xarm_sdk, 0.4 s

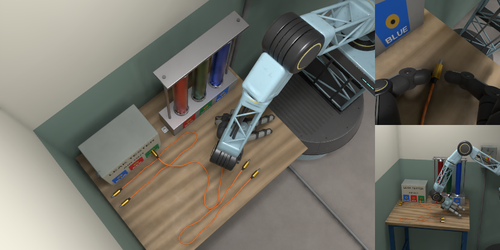R 541 -86 18, -66 -35 -67, -58 80 16, 22, tips 0 -23 158, 30 125 157, 0 22 160, -30 125 157. Base. Camera 993 136 1448, -19 -22 -96, -76 65 0
arm.set_servo_cartesian([541.0, -86.5, 17.7, 166.7, -46.4, -134.0])
arm.set_gripper_position(121)
arm.move_thumb(0.0, -23.3, 157.9)
arm.move_index(30.3, 124.6, 156.8)
arm.move_middle(0.0, 21.6, 160.2)
arm.move_ring(-30.3, 124.7, 157.0)
base.move(0.0, 0.0, 0.0)

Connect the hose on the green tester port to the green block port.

arm.set_servo_cartesian([540.4, -86.4, 11.1, 166.7, -46.4, -134.0])
arm.move_thumb(0.0, -23.2, 158.0)
arm.move_index(30.3, 124.1, 157.0)
arm.move_middle(0.0, 22.0, 160.0)
arm.move_ring(-30.3, 124.7, 157.1)
